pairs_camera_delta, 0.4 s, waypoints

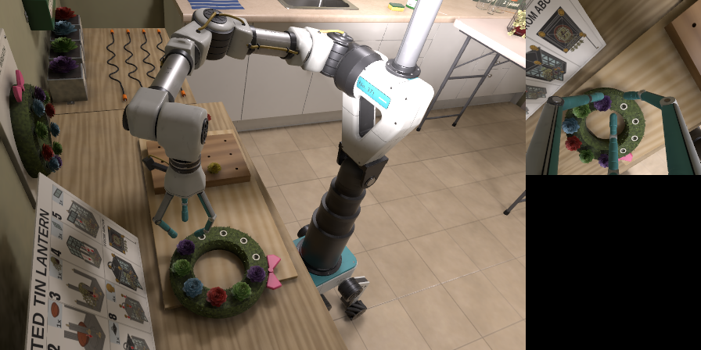R -180 124 824, -15 71 68, 75 -37 55, 44, tips 0 -28 199, 25 14 199, -25 15 199. Camera 772, 14 -72 -68

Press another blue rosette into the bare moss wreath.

position x=-22 y=-120 z=+104 rotation rx=-0.9 ry=+4.1 rz=+3.5 grip=+11 thumb thumb_x=+0 thumb_y=-5 thumb_z=+0 index index_x=+4 index_y=+2 index_z=+1 middle middle_x=-5 middle_y=+3 middle_z=+0
